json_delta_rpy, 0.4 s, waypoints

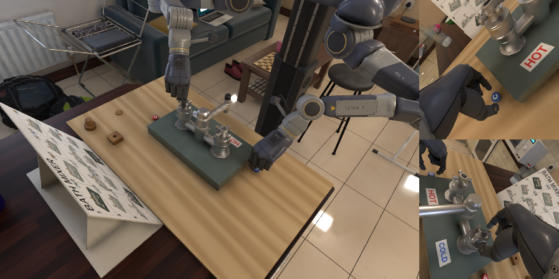R 470 -87 169, 0 2 -100, 71 70 2, 24, tips 15 20 125, 15 74 126, 7 43 74, -10 40 64, -21 39 59. L 415 204 51, 2 0 -100, -97 26 -2, 18, tips 15 -23 125, 15 -70 126, 6 -43 74, -10 -41 66, -22 -39 59. Base. Camera 938 414 713, -53 -43 -73, -68 72 7

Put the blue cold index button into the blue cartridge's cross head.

{"right": {"position": {"x": 0.3, "y": 0.7, "z": 14.5}, "rotation": {"roll": 0.0, "pitch": 0.1, "yaw": 0.0}, "thumb": {"thumb_x": -0.1, "thumb_y": 0.1, "thumb_z": 0.0}, "index": {"index_x": -0.1, "index_y": -0.2, "index_z": 0.0}, "middle": {"middle_x": 0.0, "middle_y": 0.1, "middle_z": 0.3}, "ring": {"ring_x": 0.0, "ring_y": 0.0, "ring_z": 2.0}, "little": {"little_x": 0.5, "little_y": 0.4, "little_z": 0.4}}, "left": {"position": {"x": -0.6, "y": -0.4, "z": -16.9}, "rotation": {"roll": -0.1, "pitch": -0.4, "yaw": 0.5}, "thumb": {"thumb_x": -0.2, "thumb_y": 0.2, "thumb_z": 0.0}, "index": {"index_x": -0.2, "index_y": -0.1, "index_z": 0.0}, "middle": {"middle_x": -0.1, "middle_y": 0.0, "middle_z": 0.1}, "ring": {"ring_x": 0.0, "ring_y": 0.0, "ring_z": -0.7}, "little": {"little_x": 0.2, "little_y": 0.0, "little_z": -0.3}}}
